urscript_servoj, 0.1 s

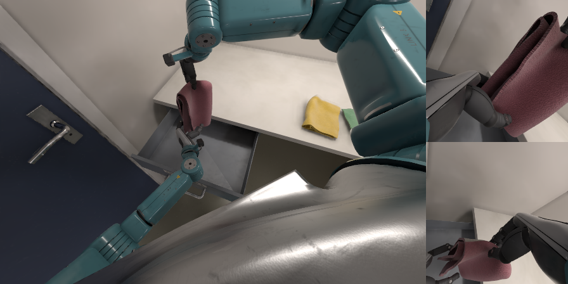R joints 108 38 -98 107 63 -74 74, 547 -140 1053, 0 0 -100, 100 1 0, 3, tips 11 30 125, 21 47 124, 3 49 127. L joints 29 -2 -67 77 -60 -53 168, 520 -120 877, 63 -74 -21, -76 -65 0, 56, tips 15 -13 124, 21 -87 126, 5 -81 126. Torso joints 317. Base. Head -25 58. Camera 127 -29 1358, 48 -22 -85, -42 -91 0
servoj([1.8850, 0.6656, -1.7123, 1.8722, 1.0926, -1.2862, 1.2881]) # right
rq_move(247) # right
set_thumb([0.011, 0.030, 0.125]) # right
set_index([0.021, 0.047, 0.124]) # right
set_middle([0.003, 0.049, 0.127]) # right
servoj([0.5098, -0.0294, -1.1684, 1.3399, -1.0418, -0.9203, 2.9372]) # left
rq_move(105) # left
set_thumb([0.015, -0.013, 0.124]) # left
set_index([0.021, -0.087, 0.126]) # left
set_middle([0.005, -0.081, 0.126]) # left
set_torso([0.317])
set_base([0.000, 0.000, 0.0000])
set_head([-0.4346, 1.0131])

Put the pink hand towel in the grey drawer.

servoj([1.8855, 0.6651, -1.7119, 1.8718, 1.0940, -1.2873, 1.2882]) # right
rq_move(255) # right
set_thumb([0.020, 0.071, 0.106]) # right
set_index([0.018, 0.023, 0.111]) # right
set_middle([0.006, 0.034, 0.118]) # right
rq_move(122) # left
set_thumb([0.015, -0.016, 0.124]) # left
set_index([0.021, -0.084, 0.126]) # left
set_middle([0.005, -0.075, 0.126]) # left
set_base([0.000, 0.000, 0.0003])
set_head([-0.4328, 1.0128])
